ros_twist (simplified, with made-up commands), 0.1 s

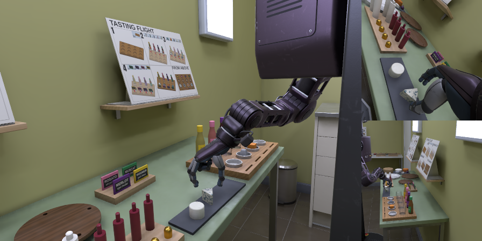R 250 99 907, 0 1 -100, 59 81 0, 49, tips 13 9 105, 20 70 105, 6 70 105, -8 34 55, -18 33 50. Base. Camera -220 428 1178, 86 -47 -18, -48 -87 -4

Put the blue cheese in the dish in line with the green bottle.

twist: {linear: {x: 0.000, y: 0.000, z: -0.036}, angular: {x: 0.00, y: 0.00, z: 0.00}}
gripper: {position: 0.049}
thumb: {thumb_x: 0.000, thumb_y: 0.000, thumb_z: 0.000}
index: {index_x: 0.000, index_y: 0.000, index_z: 0.000}
middle: {middle_x: 0.000, middle_y: 0.000, middle_z: 0.000}
ring: {ring_x: 0.000, ring_y: 0.000, ring_z: 0.000}
little: {little_x: 0.000, little_y: 0.000, little_z: 0.000}
cmd_vel: {linear: {x: 0.000, y: 0.000}, angular: {z: 0.00}}
